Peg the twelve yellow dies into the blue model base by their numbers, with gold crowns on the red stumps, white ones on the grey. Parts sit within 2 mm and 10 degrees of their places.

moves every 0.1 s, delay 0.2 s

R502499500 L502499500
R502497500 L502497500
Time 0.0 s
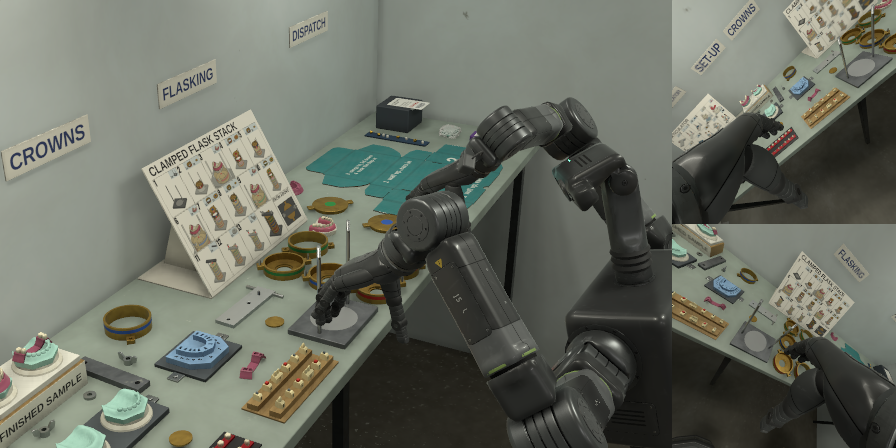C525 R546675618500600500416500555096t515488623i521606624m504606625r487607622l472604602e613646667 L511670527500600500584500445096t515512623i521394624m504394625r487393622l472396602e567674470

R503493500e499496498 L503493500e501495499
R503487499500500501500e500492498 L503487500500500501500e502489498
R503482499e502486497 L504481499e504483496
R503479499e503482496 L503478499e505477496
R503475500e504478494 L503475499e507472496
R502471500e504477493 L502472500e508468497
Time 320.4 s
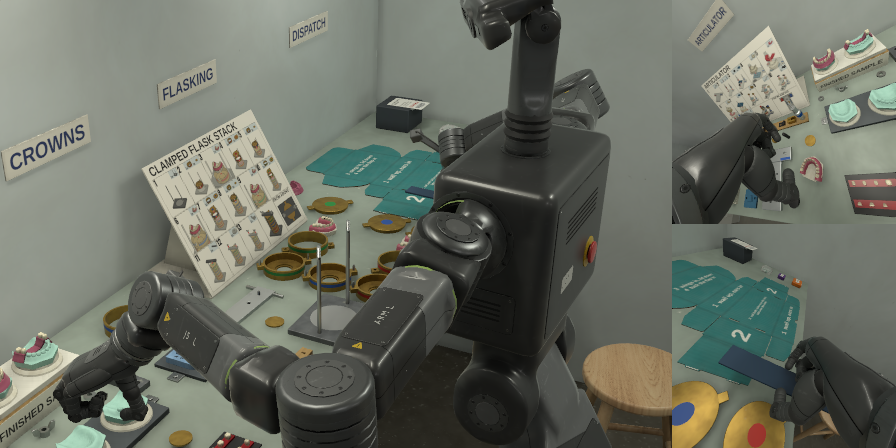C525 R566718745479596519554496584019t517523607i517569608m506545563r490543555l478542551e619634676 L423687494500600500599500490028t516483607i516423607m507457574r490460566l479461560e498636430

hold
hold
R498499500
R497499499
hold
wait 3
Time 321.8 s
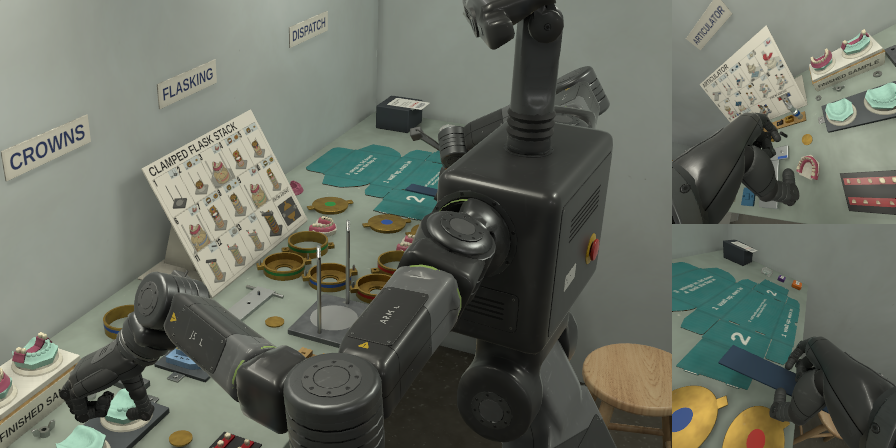C525 R567717748479596519553495584019t517523607i517569608m506545563r490543555l478542551e621634681 L426688496501600500600499490028t516483607i516423607m507457574r490460566l479461560e501636434

B493440507
L500500499500499500500 B493439507
B493439507
B494443507
R499499499 B494448506
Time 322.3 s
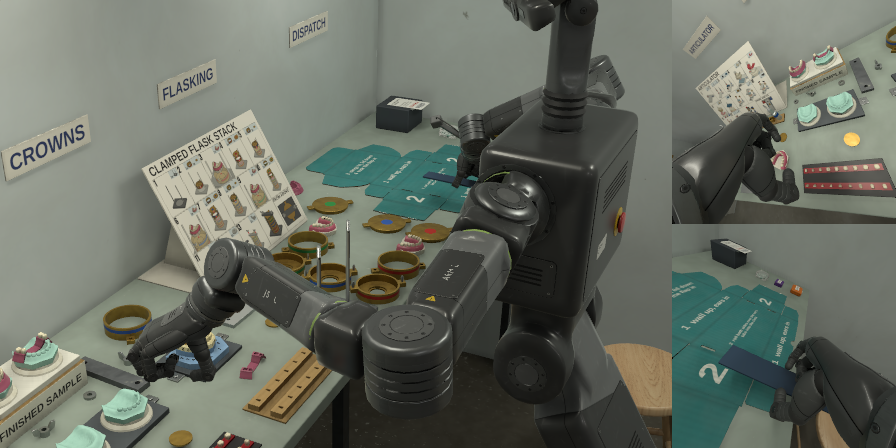C525 R580718772478596518551496586019t517523607i517569608m506545563r490543555l478542551e636634705 L445687517500600500600500493028t516483607i516423607m507457574r490460566l479461560e521636455

B495456505
B496466504
L498501498 B498478502
B499489501
B503494501
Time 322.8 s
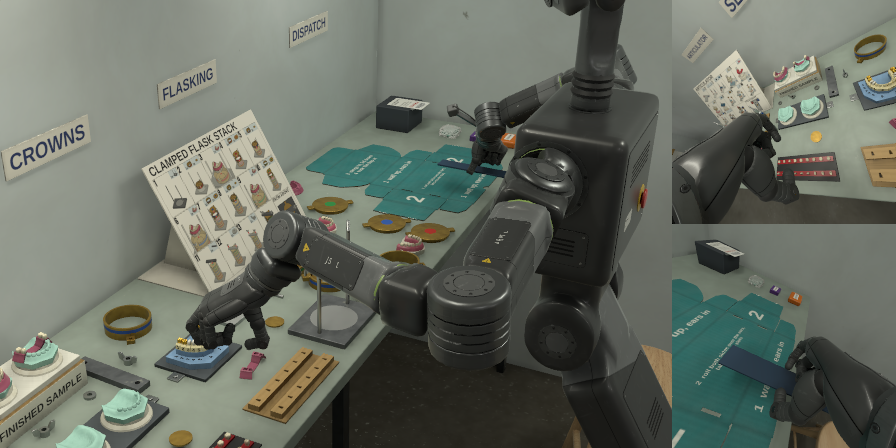C525 R591719793477596517550497587019t517523607i517569608m506545563r490543555l478542551e648634727 L461686536500600499600500495028t516483607i516423607m507457574r490460566l479461560e538636475

B509492501
B518483502
B526474503
B534465505
B539460505
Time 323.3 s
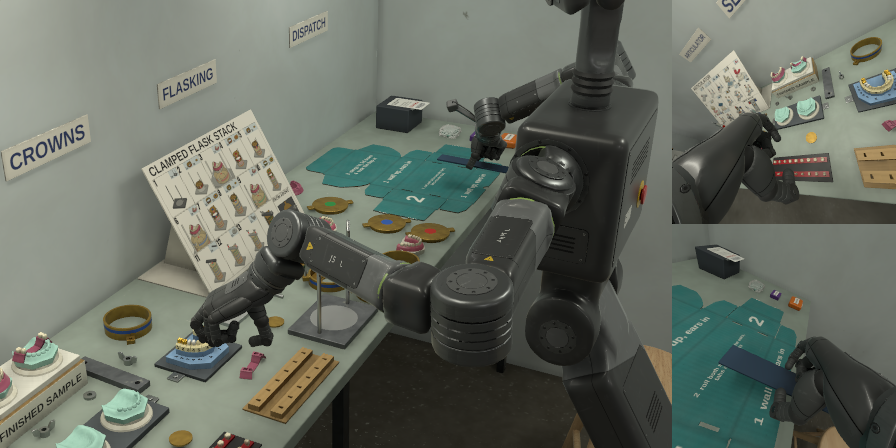C525 R590716797477596518549495587019t517523607i517569608m506545563r490543555l478542551e647634733 L461687539500600500600500496028t516483607i516423607m507457574r490460566l479461560e538636481

B544456506
B547453506
B549451506
B549451506
B548452506
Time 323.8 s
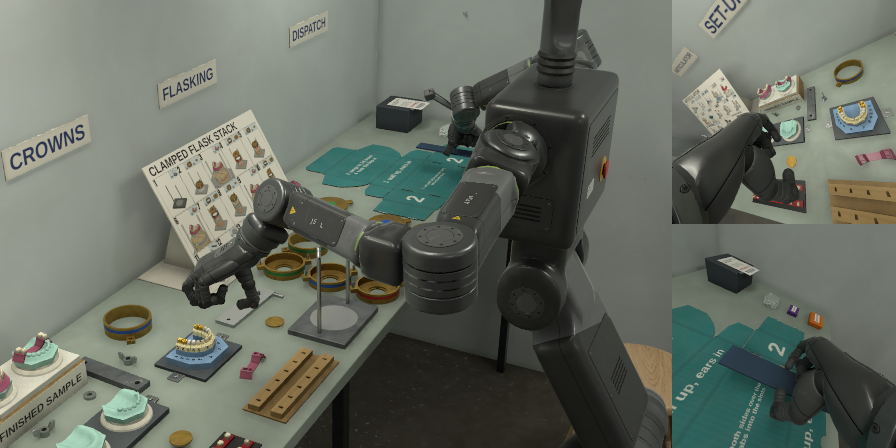C525 R577718827477596517548496588019t517523607i517569608m506545563r490543555l478542551e636634762 L454687567500600500600500498028t516483607i516423607m507457574r490460566l479461560e532636508

B546454506
B543457506
B538462505
B531469504
B523476503
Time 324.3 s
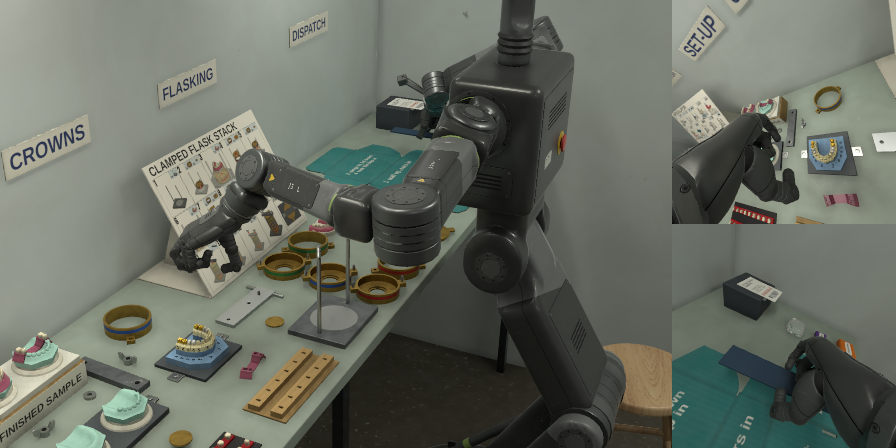C525 R562718859476596516546496589019t517523607i517569608m506545563r490543555l478542551e622634796 L444687597500600499600500500028t516483607i516423607m507457574r490460566l479461560e524636539

B515484502
B508492501
hold
Rt500505498
hold
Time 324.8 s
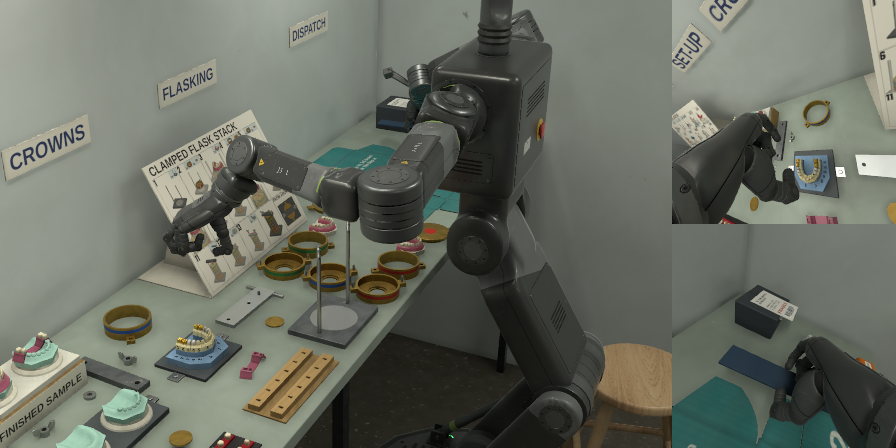C525 R555718874476596516545496589019t517523607i517569608m506545563r490543555l478542551e616634811 L439687610500600499600500501028t516483607i516423607m507457574r490460566l479461560e521636553

hold
hold
hold
hold
hold
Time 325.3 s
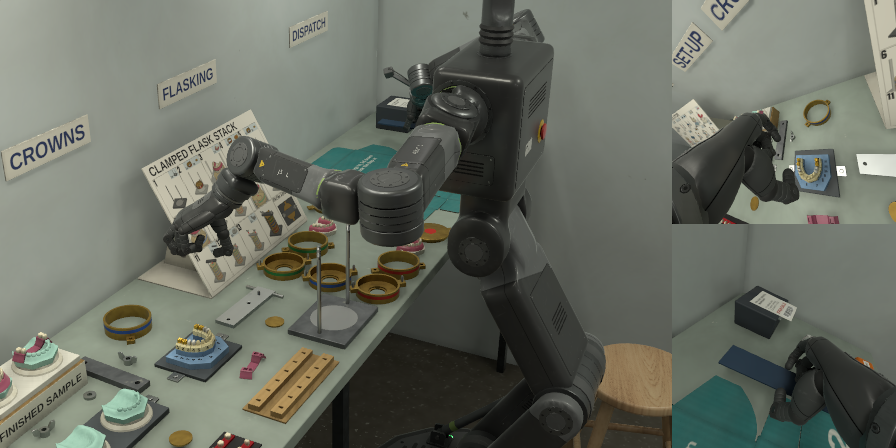C525 R555718873476596516545496589019t517523607i517569608m506545563r490543555l478542551e616634811 L440687609500600500600500501028t516483607i516423607m507457574r490460566l479461560e520636553

hold
R497500504
R494501511
R489504522
R485507531500501500500
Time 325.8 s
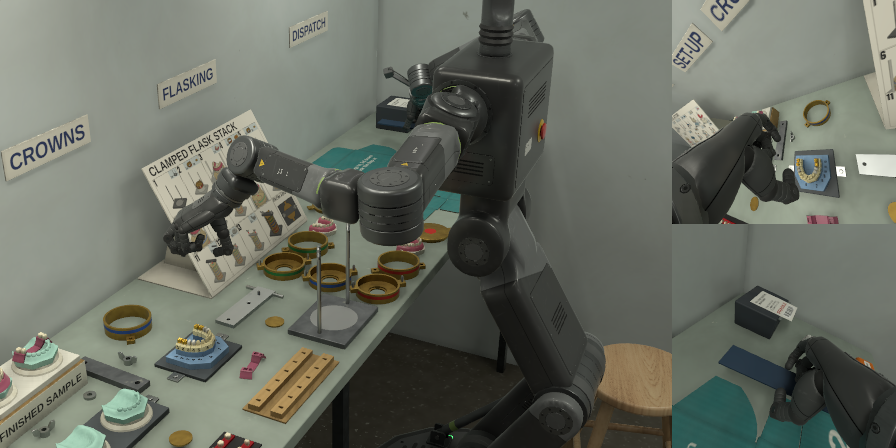C525 R555718874476596516545496589019t517523607i517569608m506545563r490543555l478542551e615634811 L440687609500600500600500501028t516483607i516423607m507457574r490460566l479461560e520636553

R482515538499501501500
R481523538
R486529528
R492530514501501500500
R499524505
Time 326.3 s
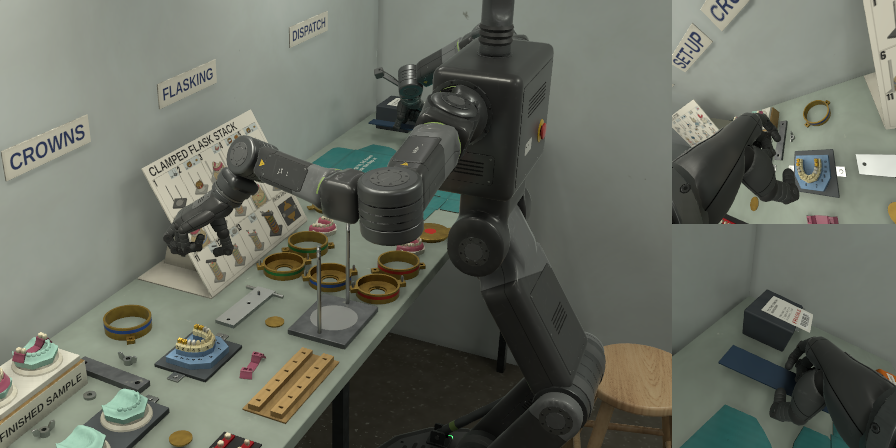C525 R548724889476596515546498589019t517523607i517569608m506545563r490543555l478542551e598638813 L440687609500600500600500501028t516483607i516423607m507457574r490460566l479461560e520636553

R500515501
R501508500
R500505499
hold
R500500500
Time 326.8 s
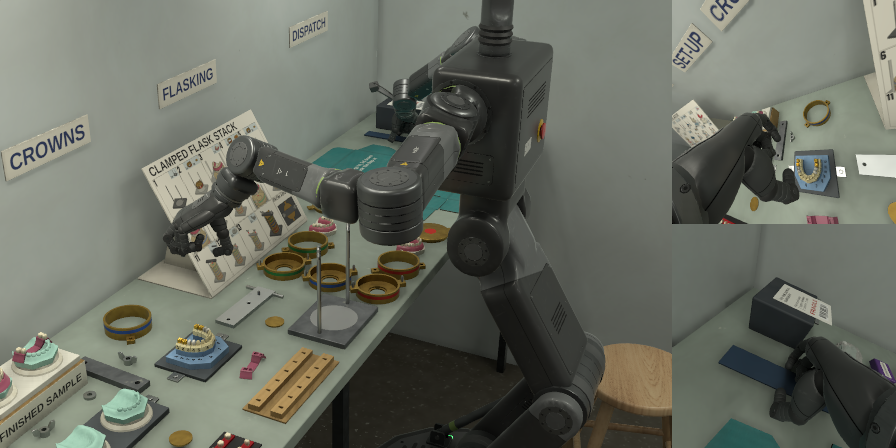C525 R546735893476596516546497589019t517523607i517569608m506545563r490543555l478542551e588646812 L439687609500600500600500501028t516483607i516423607m507457574r490460566l479461560e520636553

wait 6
R501499500
hold
hold
hold
Rt501504499i501494497
